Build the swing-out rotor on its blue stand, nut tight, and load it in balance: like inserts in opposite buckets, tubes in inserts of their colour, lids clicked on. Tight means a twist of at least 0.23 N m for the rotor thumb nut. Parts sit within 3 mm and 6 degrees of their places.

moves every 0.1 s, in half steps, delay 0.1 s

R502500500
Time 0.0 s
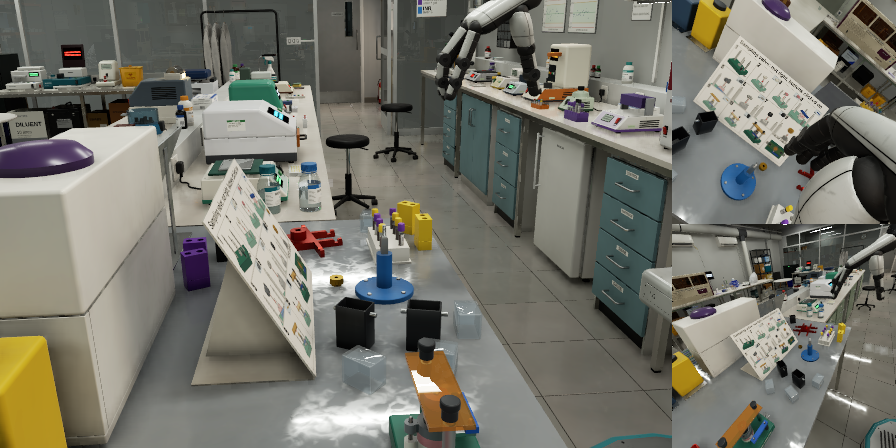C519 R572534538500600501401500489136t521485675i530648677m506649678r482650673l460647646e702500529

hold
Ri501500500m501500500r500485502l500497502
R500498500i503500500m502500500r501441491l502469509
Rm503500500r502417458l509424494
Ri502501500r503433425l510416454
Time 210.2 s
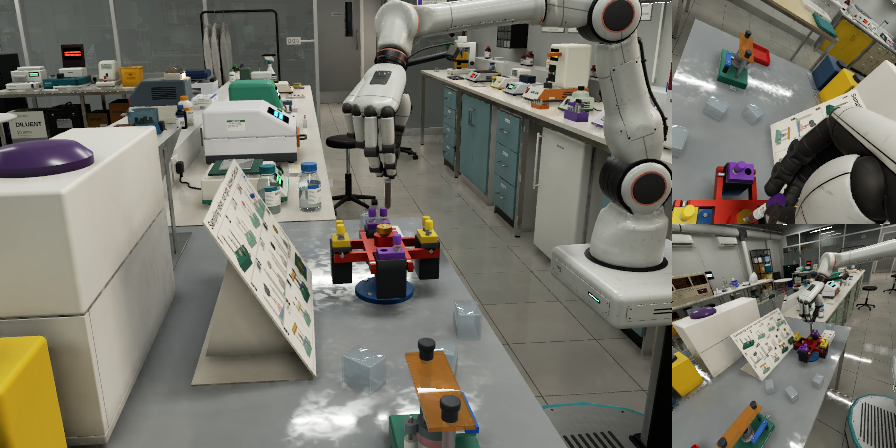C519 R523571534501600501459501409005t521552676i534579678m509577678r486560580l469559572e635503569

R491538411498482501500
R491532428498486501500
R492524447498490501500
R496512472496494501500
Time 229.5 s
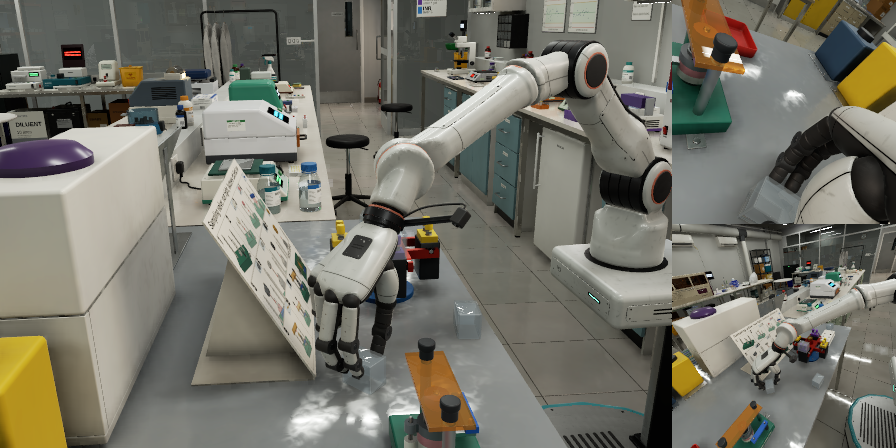C519 R507623452500600500434500425041t521534677i534595678m509596678r486557594l469555585e607526534

Rt500501500i499498500m500499500
Rt501515496i498491497m499493497r500500498l501501498
Rt503531491i498483495m499486494r500500496l501501496
Rt504542486i497478493m499481492r500500496
Rt504541486r500500496l501501496
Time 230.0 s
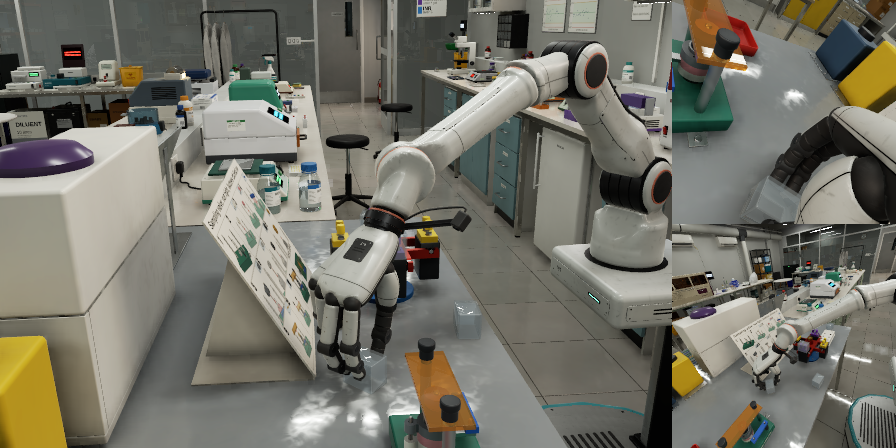C519 R507624452500600500434500425036t521536676i534592678m509593678r486557592l470556583e607526534

R502496500t504541485i497478493m499481492r500500496l501501496
R501494502r500500496
R501490502r500501496l500501497
R501470502m499480492r500501496l500501497
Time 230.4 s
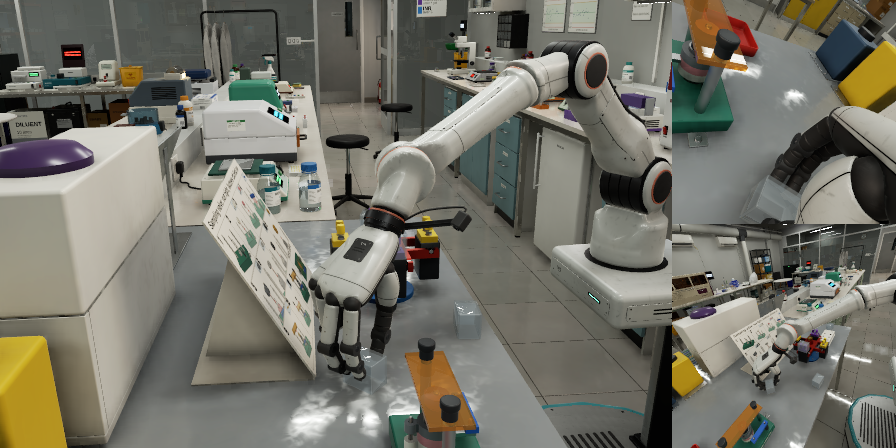C519 R507624452500600500434500425034t521537676i534592678m509593677r486557587l470557578e607526534

R501446502
R500420510500502500500r499501496l500501497
R498406524500506500500
R496412552500512500500
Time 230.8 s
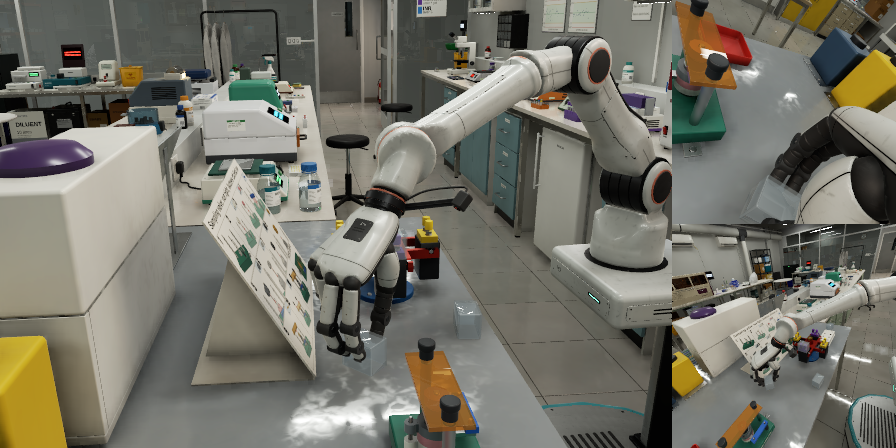C519 R507613452500600500433500426034t521537676i534592678m509593678r486558582l470558574e610524536

R493428579500520500500r500502499l500501499
R491446599500526500500
R492458603502528499500
R491464605502528499500
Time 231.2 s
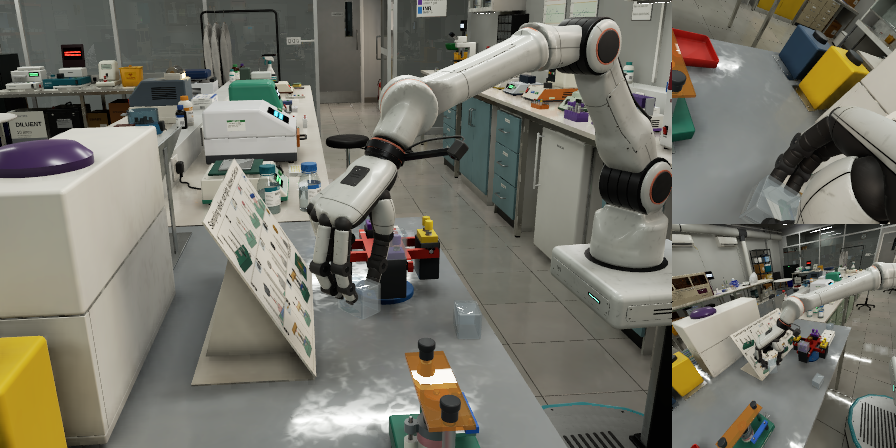C519 R506598467499600499424499436034t521537676i534592678m509593678r486560580l469560572e617515544

R491464607502528499500
R491464607502528499500
R490464609502528499500
R491464607502528499500
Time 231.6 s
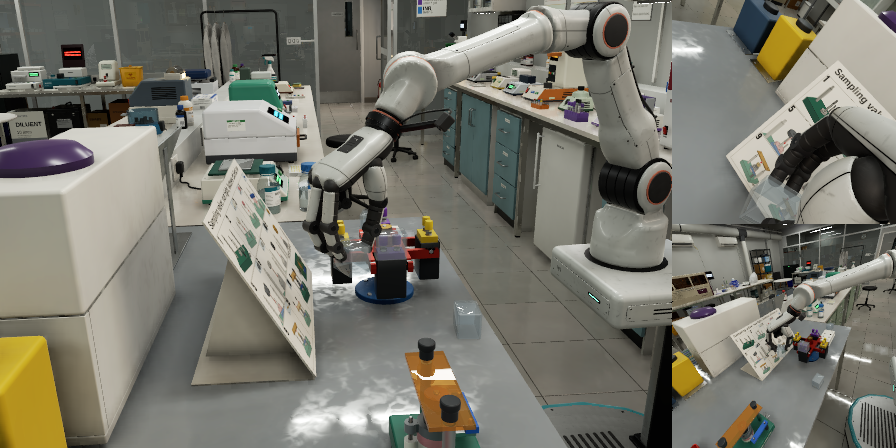C519 R504590489500600499412499453034t521537676i534592678m509593678r486560580l469560572e624509552

R491464607504528499500
R491464607504528501500
R491464607502528500500
R491470605502528499500
